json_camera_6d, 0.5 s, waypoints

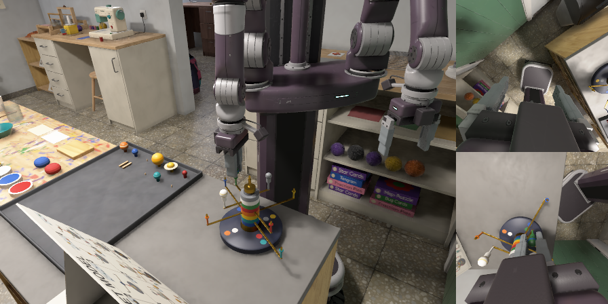R 17 47 837, 6 86 51, 45 -48 75, 19. L 431 -13 759, 6 85 52, -99 12 -9, 94. Base. Camera 621, -6 -86 -51
{"right": {"position": [0.017, 0.047, 0.837], "rotation": [-0.891, -0.188, 0.414, 0.451, -0.482, 0.751], "gripper": 0.019}, "left": {"position": [0.431, -0.013, 0.759], "rotation": [0.139, 0.505, -0.852, -0.989, 0.120, -0.090], "gripper": 0.094}, "base": [0.000, 0.000, 0.000]}

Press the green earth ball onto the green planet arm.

{"right": {"position": [0.018, 0.052, 0.840], "rotation": [-0.887, -0.195, 0.418, 0.458, -0.482, 0.747], "gripper": 0.000}, "left": {"position": [0.431, -0.014, 0.759], "rotation": [0.139, 0.506, -0.851, -0.989, 0.120, -0.090], "gripper": 0.094}, "base": [0.000, 0.000, -0.001]}
